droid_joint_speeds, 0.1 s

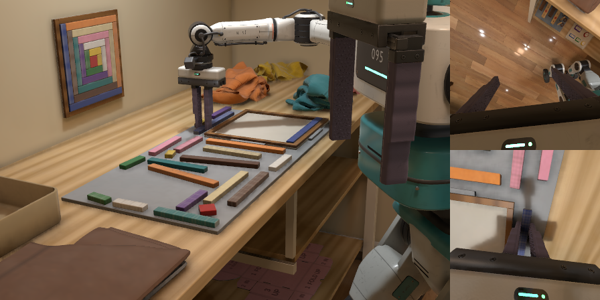R joints 75 85 -76 83 -91 90 -54, 394 -581 27, 0 0 -100, 79 -62 0, 20. L joints -4 125 21 89 126 -104 11, 369 450 301, 0 0 -100, 0 -100 0, 128. Torso joints 272. Base. Camera 620 998 507, -17 -93 -33, -98 19 -2

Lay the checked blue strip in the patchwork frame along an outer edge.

[0.15, 0.04, 0.15, 0.04, -0.01, 0.30, 0.00, 0.91, 0.01, -0.01, -0.01, 0.01, -0.01, 0.00, 0.00, 0.00, 0.000, 0.000, 0.000, 0.00]
